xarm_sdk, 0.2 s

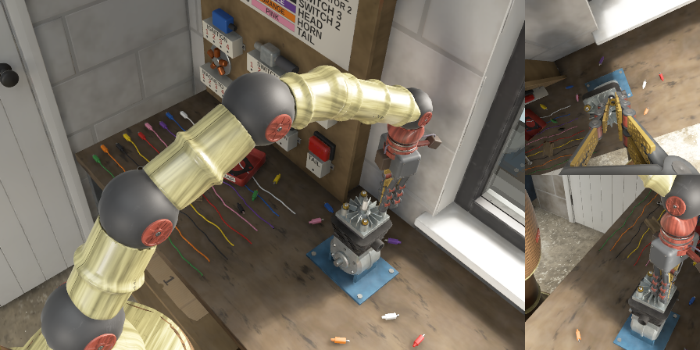R 619 -411 277, 1 1 -100, -78 -63 -1, 12. Base. Camera -320 -410 1306, 65 21 -73, 32 -95 2
arm.set_servo_cartesian([618.5, -410.6, 277.5, -179.6, 0.0, -51.1])
arm.set_gripper_position(75)
base.move(0.0, 0.0, 0.0)

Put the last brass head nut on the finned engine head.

arm.set_servo_cartesian([620.8, -409.8, 274.5, -179.5, 0.0, -51.1])
arm.set_gripper_position(44)
base.move(0.1, 0.0, 0.0)
